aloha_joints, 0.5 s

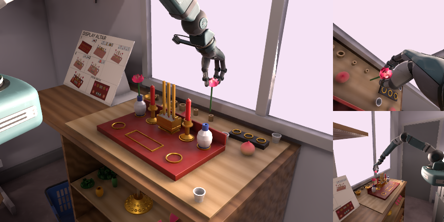R joints 22 51 82 10 -2, 704 -243 192, 0 -2 -100, 94 -35 1, 34, tips 15 21 124, 24 69 125, 7 70 125. Torso joints 828. Base. Camera -196 -553 509, 80 43 -42, 48 -88 1
[0.382, 0.898, 1.423, 0.169, -0.029, 0.35, 0.015, 0.021, 0.124, 0.024, 0.069, 0.125, 0.007, 0.070, 0.125, 0.828, 0.000, 0.000, 0.000]

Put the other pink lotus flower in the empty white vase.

[0.485, 0.634, 1.799, 0.065, -0.096, 0.19, 0.015, 0.029, 0.123, 0.024, 0.066, 0.125, 0.007, 0.065, 0.124, 0.828, 0.000, 0.000, 0.000]
